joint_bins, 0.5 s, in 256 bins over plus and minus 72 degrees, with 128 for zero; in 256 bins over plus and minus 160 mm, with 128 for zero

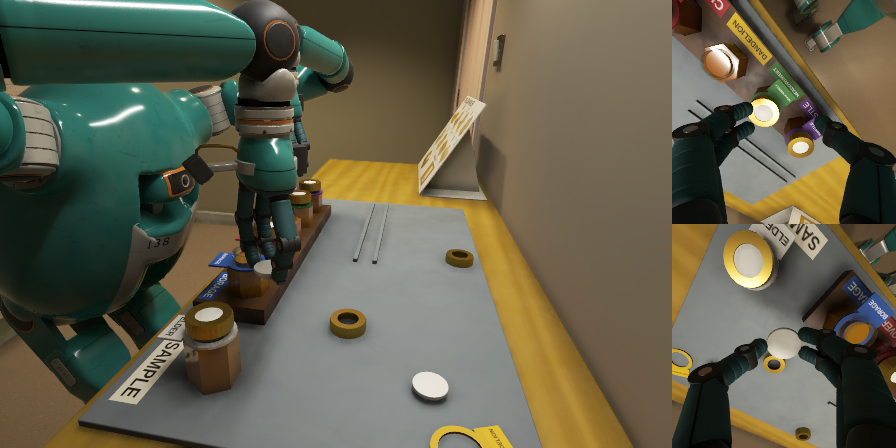R joints 129 83 -85 110 -70 91 97, 472 -242 119, 0 0 -100, -75 66 0, 32, tips 0 -26 145, 12 23 146, -12 23 146. L joints 124 62 -59 127 -63 100 -121, 344 98 152, 0 1 -100, -78 62 1, 65, tips 0 42 145, 12 -40 146, -12 -40 146. Torso joints 376. Base. Camera 664 -628 330, -26 90 -36, 96 29 2

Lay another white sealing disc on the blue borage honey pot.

138 123 128 149 135 123 154 35 128 128 128 128 128 128 128 128 128 128 128 128 128 128 128 128 132 128 128 128 128 128 128 128 128 128 127 128 128 128
